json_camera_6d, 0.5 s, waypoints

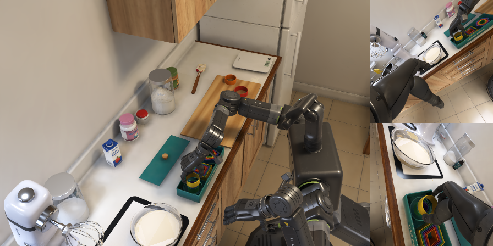R 32 234 1567, 7 72 69, -94 28 -20, 35, tips 16 12 125, 15 80 125, 7 45 63, -10 43 56, -22 42 50. L 197 313 1177, 6 72 69, 90 26 -35, 96, tips 15 12 123, 21 -106 124, 4 -106 125, -13 -107 122, -28 -104 102. Base. Camera 1331, -6 -72 -69
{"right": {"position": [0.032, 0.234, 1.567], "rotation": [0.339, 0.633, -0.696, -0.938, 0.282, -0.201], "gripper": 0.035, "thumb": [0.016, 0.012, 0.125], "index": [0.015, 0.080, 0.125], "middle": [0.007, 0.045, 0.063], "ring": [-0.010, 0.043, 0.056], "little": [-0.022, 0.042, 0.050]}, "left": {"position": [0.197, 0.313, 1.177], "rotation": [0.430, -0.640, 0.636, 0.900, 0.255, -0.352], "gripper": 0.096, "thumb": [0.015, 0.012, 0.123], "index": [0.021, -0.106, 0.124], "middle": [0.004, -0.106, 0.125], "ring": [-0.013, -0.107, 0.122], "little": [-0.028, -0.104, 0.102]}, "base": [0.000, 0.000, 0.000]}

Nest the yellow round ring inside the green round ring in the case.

{"right": {"position": [0.030, 0.238, 1.570], "rotation": [0.339, 0.631, -0.698, -0.939, 0.278, -0.205], "gripper": 0.020, "thumb": [0.017, 0.027, 0.123], "index": [0.016, 0.064, 0.123], "middle": [0.007, 0.045, 0.063], "ring": [-0.010, 0.044, 0.056], "little": [-0.021, 0.041, 0.051]}, "left": {"position": [0.197, 0.313, 1.178], "rotation": [0.431, -0.641, 0.636, 0.900, 0.256, -0.352], "gripper": 0.096, "thumb": [0.015, 0.012, 0.123], "index": [0.021, -0.106, 0.124], "middle": [0.004, -0.106, 0.125], "ring": [-0.013, -0.107, 0.122], "little": [-0.028, -0.104, 0.102]}, "base": [0.000, 0.000, 0.000]}
